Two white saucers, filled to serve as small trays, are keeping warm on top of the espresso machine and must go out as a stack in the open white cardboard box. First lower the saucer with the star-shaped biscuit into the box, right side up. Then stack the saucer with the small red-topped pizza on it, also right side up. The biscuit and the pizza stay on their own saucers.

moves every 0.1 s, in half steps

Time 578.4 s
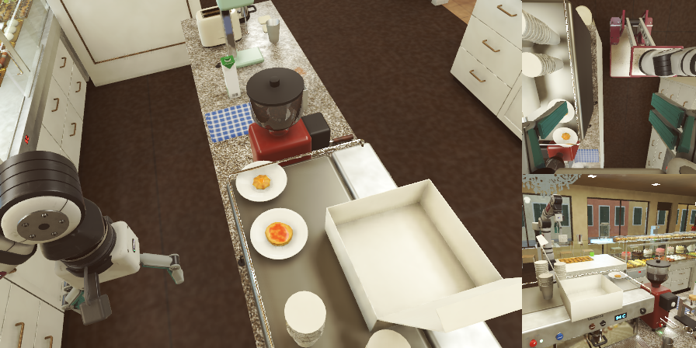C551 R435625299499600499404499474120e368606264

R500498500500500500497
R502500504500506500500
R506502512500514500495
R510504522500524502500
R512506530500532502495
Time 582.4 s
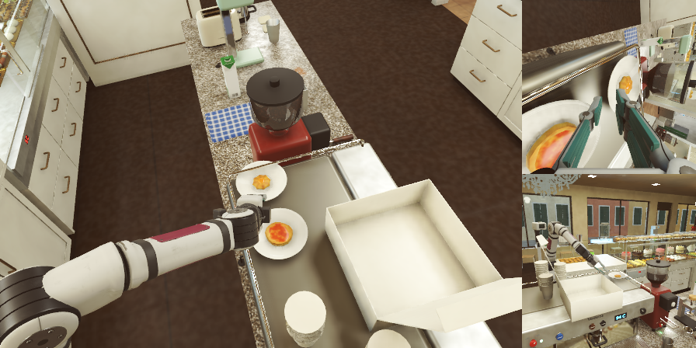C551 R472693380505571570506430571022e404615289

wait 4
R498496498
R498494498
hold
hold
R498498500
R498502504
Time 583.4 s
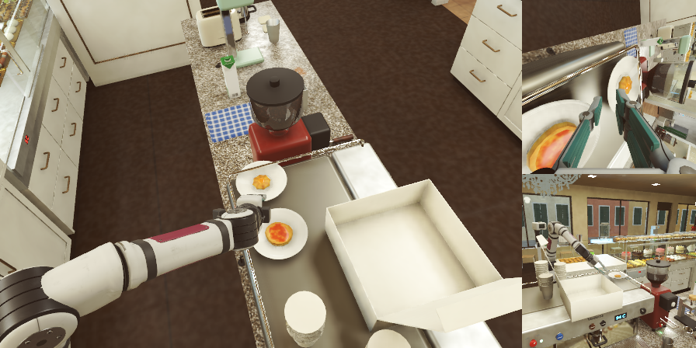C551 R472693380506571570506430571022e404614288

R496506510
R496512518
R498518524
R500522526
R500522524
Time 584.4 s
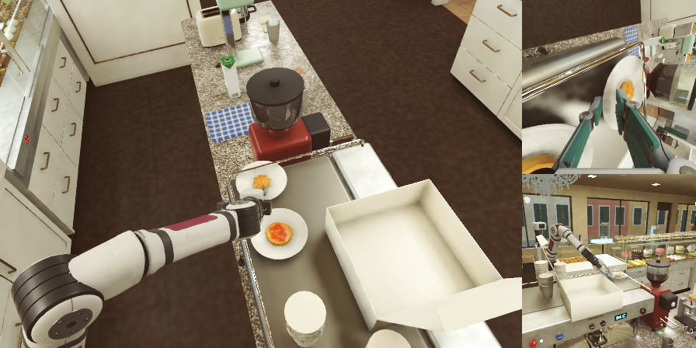C551 R472700390505571570506430571021e409618295

hold
hold
R498500502502500500478
hold
hold
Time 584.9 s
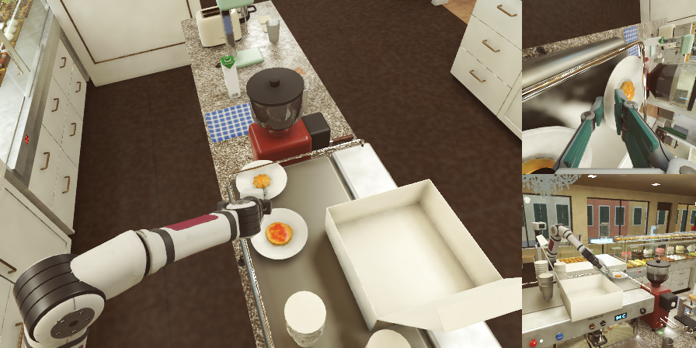C551 R472701391505571571506429570010e409619295

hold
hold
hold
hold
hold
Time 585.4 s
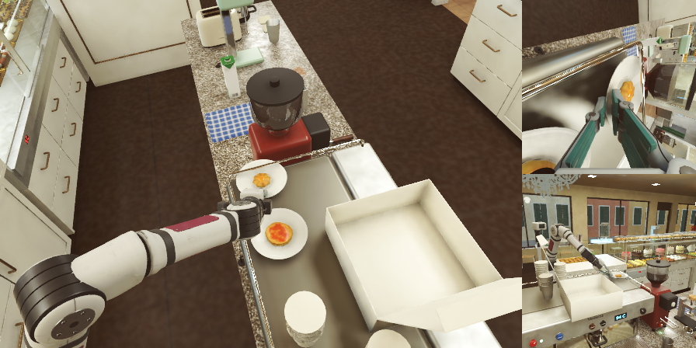C551 R472700391505570572505428569008e409619295

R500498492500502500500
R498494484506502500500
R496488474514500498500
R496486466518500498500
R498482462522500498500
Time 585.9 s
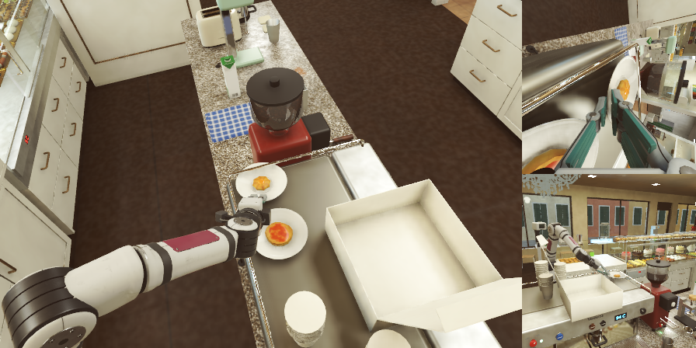C551 R472698385507561579505420560007e409617289

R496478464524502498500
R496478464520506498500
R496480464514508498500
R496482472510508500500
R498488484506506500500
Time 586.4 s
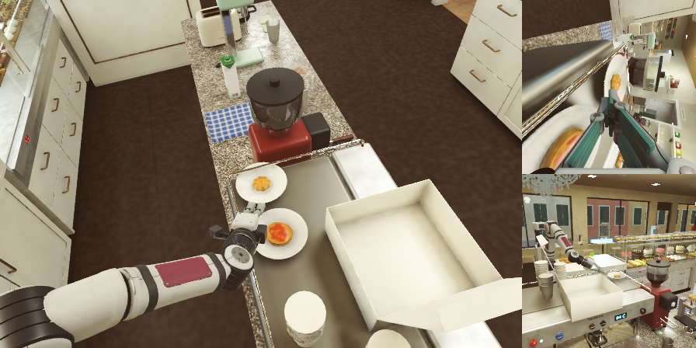C551 R471694377513548587507412548000e405613281

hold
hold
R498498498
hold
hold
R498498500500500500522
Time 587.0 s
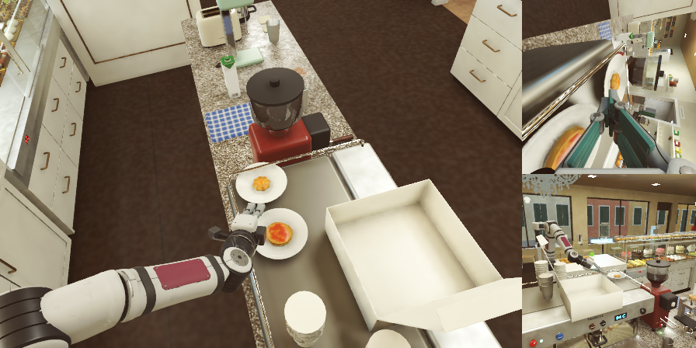C551 R471694376513548587507412547000e404613281

R498496502494498500500
R498496504488496502500
R498496508480496504500
R498496510472494504500
R500496512472494502500
